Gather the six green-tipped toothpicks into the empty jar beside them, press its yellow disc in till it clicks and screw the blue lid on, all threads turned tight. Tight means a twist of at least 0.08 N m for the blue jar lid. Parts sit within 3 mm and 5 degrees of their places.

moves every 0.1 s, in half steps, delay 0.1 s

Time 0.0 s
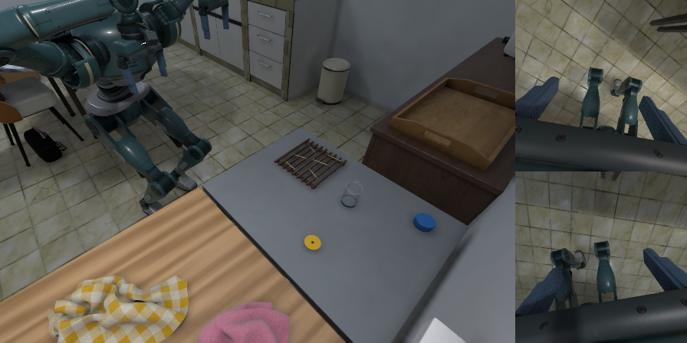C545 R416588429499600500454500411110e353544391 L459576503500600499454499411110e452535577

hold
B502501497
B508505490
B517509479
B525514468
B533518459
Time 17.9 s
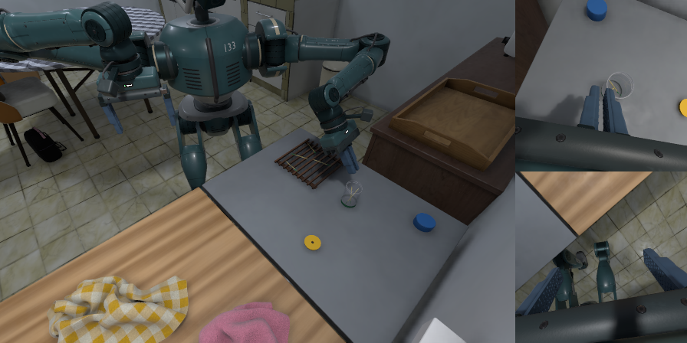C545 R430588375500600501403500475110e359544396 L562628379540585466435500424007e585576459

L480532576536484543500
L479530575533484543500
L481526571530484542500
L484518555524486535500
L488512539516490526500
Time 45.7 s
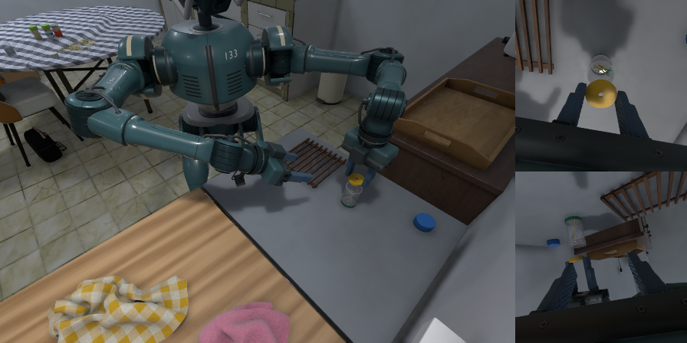C545 R531618368587543525472500596070e413580368 L563621366500600500566500425040e588578437

R582544488504540470500 L520512520500474500500
R554534491501530479500 L509518508501484501500
R523518494500516489500 L500514503501492501500
R506506497 L500506500
L500500500
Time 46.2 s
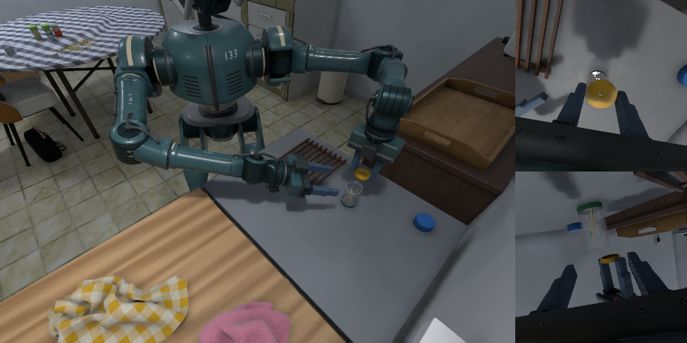C545 R547627366597524502498499600070e421595370 L566624370499600500578501438040e589579441

hold
L499500499
L489506489499500499500
L479510479
L480516480e493498479
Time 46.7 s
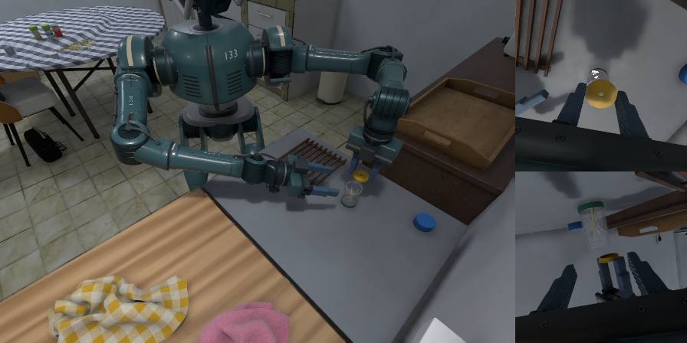C545 R546627366597524502498500600070e421595370 L564625367500600500578500438040e588579438

L487518487e494494486
L494516494e499500496
L499514499
L500512500
L500510500
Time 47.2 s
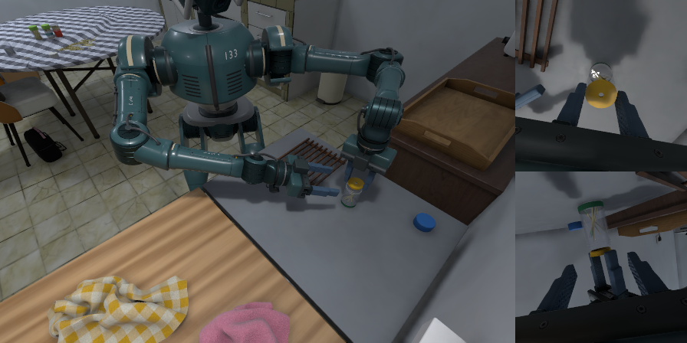C545 R546627366597524502498500600070e421595370 L562629366500600500578500438040e588579437

L500506500
L500502500500500500510
hold
hold
hold
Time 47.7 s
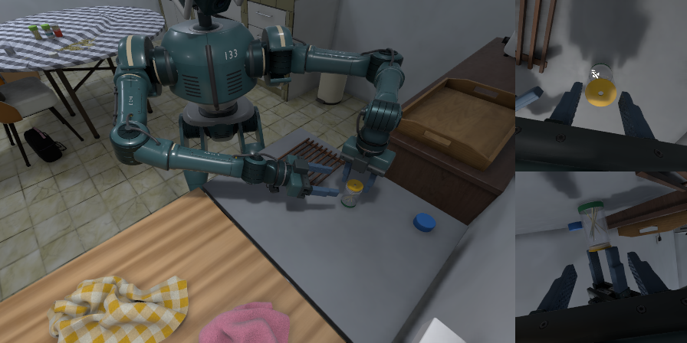C545 R546627366597524502498500600070e421595370 L562630366500600500578500438050e588580437

L500498500
L500490500
L500482500
L500486500
hold
hold
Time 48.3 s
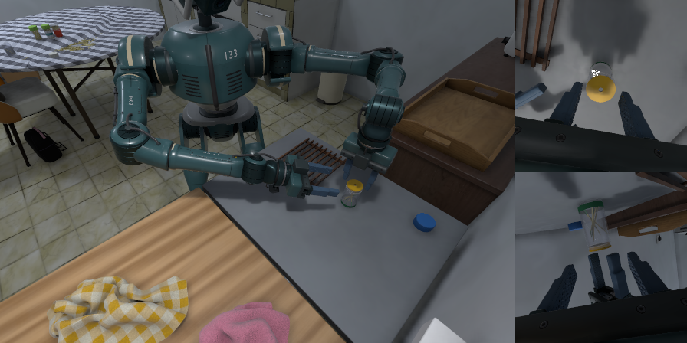C545 R546627366597524502498500600070e421595370 L562627366500600500578500438050e588579437

L500500500501500499461
hold
L500500500500500500500
hold
hold
hold
